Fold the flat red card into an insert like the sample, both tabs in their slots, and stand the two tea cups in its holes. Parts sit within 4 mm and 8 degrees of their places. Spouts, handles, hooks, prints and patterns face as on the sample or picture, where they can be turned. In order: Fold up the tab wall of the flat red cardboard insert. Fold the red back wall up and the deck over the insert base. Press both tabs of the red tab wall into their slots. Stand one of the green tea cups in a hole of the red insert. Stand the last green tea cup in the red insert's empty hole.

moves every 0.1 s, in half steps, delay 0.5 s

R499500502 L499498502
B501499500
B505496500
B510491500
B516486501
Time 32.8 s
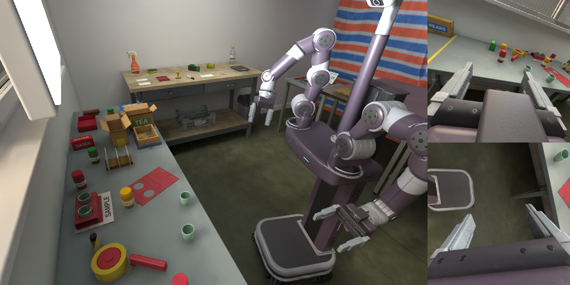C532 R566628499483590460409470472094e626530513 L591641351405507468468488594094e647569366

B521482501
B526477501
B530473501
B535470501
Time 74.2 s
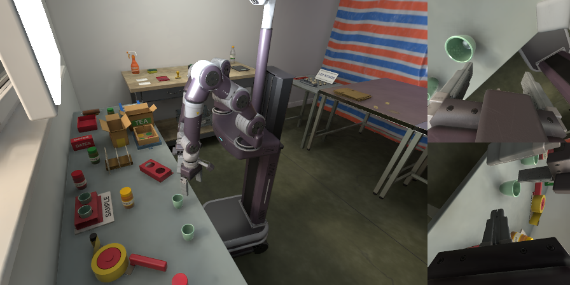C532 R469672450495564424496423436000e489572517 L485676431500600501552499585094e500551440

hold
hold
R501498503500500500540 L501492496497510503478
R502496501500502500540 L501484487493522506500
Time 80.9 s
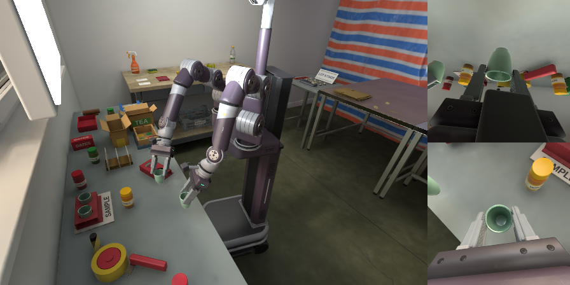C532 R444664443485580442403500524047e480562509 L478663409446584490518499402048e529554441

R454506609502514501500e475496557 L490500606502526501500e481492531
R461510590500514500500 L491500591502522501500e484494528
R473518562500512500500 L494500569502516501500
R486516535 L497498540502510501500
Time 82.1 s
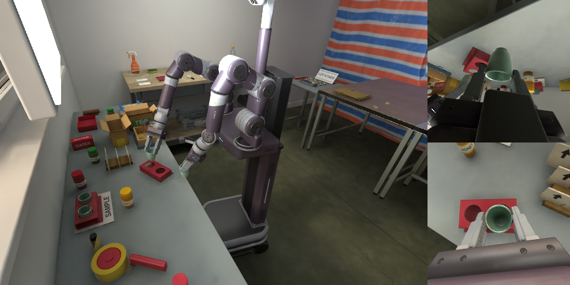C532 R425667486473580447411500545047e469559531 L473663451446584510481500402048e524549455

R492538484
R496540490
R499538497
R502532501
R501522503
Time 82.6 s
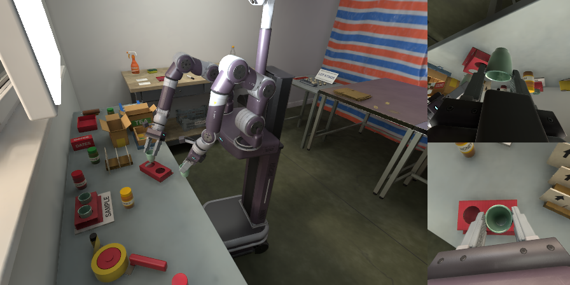C532 R424670484473580447410500545047e468561529 L473663451446584510482500402048e524549455

R502514501
R502506501
L502500501
hold
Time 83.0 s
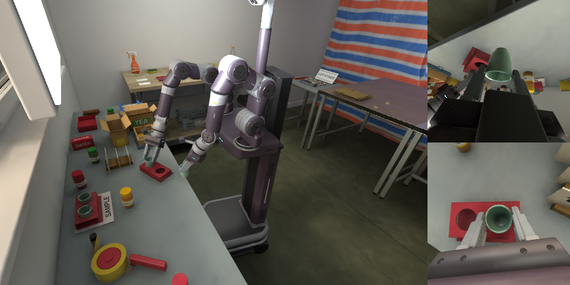C532 R423679481474580447410500544047e464570526 L473663451446584510482500402048e524549455

hold
hold
R503504503503500499517
hold
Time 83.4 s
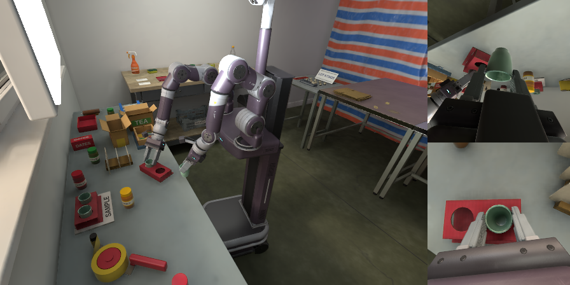C532 R423682481473580446411500545047e463572526 L473663451446584510482500402048e524549455

hold
R500498500
R503486503499502502500 L493496508500502500500
R506466511499506502500 L476498516500506500500
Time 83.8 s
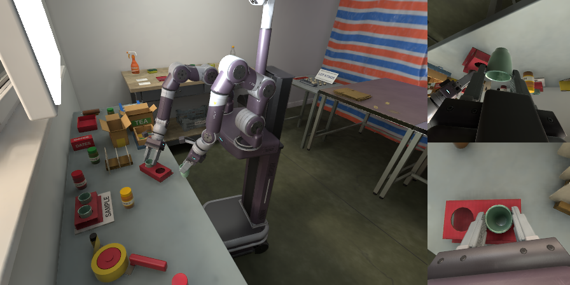C532 R423682481473580446411500545047e463572526 L473663451446584510482500402048e524549455

R497444529500512500500 L450498532500512500500
R476424553500518500500 L421498550502518501500
R450424575498522499500 L402498562502522501500
R425440589498522499500 L395502568499526502500
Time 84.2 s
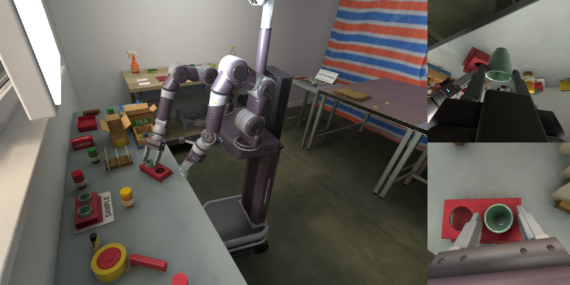C532 R423682482473580447411500545064e464572526 L472663452446584510481500402048e524549455

R423460583501520498500 L412508557499522502500
R442474563503514499500 L441516539501516503500
R466482536502510501500 L468514520501510503500
hold
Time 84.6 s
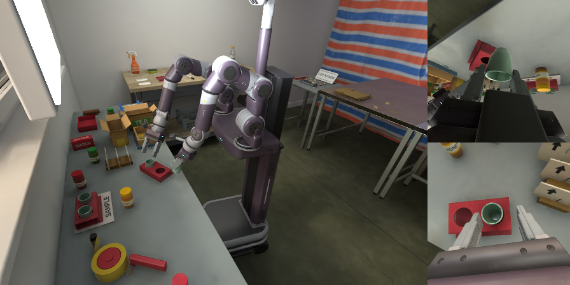C532 R418668491467580450417500555064e467560533 L457664461449584517470500405048e513551457

hold
L502498501
hold
hold
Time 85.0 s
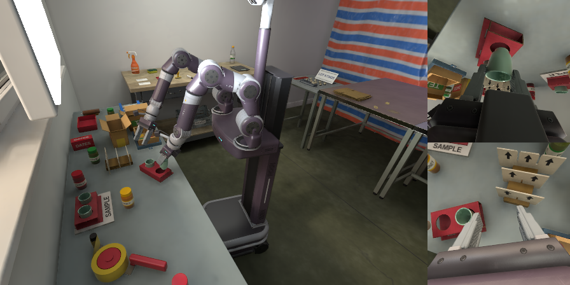C532 R406662505462580454423500564064e465557541 L443667470451584523458500409048e502556460

hold
R503498499
hold
hold
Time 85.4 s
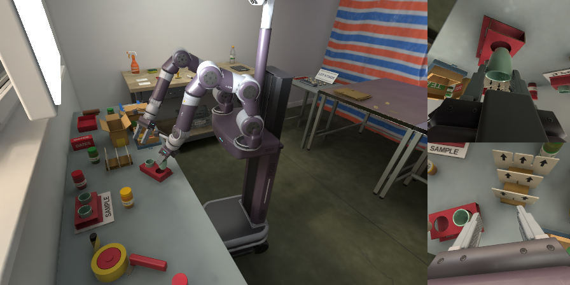C532 R405662505461580455424500565064e465557541 L443667470450584523458500409048e502556460

hold
L497504503
L491514507
L485526509
L483534510
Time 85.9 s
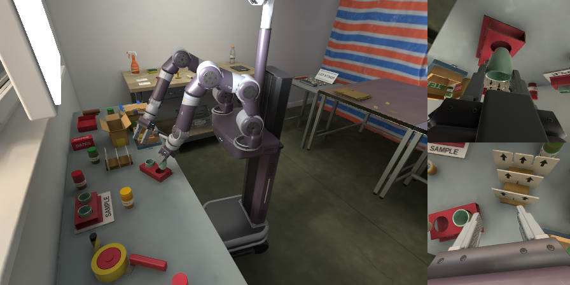C532 R405662505461580455424500565064e465557541 L443667470450584523458500409048e502556460

L488540508
L496540505
L502534501
L503526499
L503518499
